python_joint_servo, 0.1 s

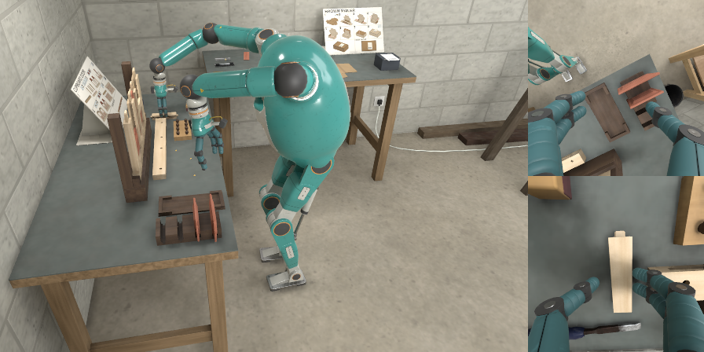R joints 85 69 -91 70 100 -65 -71, 546 -417 795, 0 -1 -100, 1 100 -1, 46, tips 0 -32 146, 12 31 147, -12 31 146. L joints 137 96 -123 114 109 -87 -85, 372 390 1004, -16 10 -98, 51 86 1, 84, tips 0 51 145, 12 -50 147, -12 -50 147. Torso joints 455. Base. Camera 431 1511 1703, -17 -80 -57, -98 20 1
right.servo_j([1.482, 1.206, -1.586, 1.228, 1.743, -1.131, -1.244])
right.gripper.move(0.046)
right.move_thumb(0.000, -0.032, 0.146)
right.move_index(0.012, 0.031, 0.147)
right.move_middle(-0.012, 0.031, 0.146)
left.servo_j([2.385, 1.672, -2.150, 1.992, 1.902, -1.520, -1.476])
left.gripper.move(0.084)
left.move_thumb(0.000, 0.051, 0.145)
left.move_index(0.012, -0.050, 0.147)
left.move_middle(-0.012, -0.050, 0.147)
torso.move(0.455)
base.move(0.000, 0.000, 0.000)

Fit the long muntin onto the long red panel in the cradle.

right.servo_j([1.478, 1.204, -1.586, 1.230, 1.740, -1.126, -1.241])
right.move_thumb(0.000, -0.033, 0.145)
right.move_middle(-0.012, 0.031, 0.147)
left.move_thumb(0.000, 0.052, 0.145)
left.move_index(0.012, -0.051, 0.147)
left.move_middle(-0.012, -0.051, 0.146)
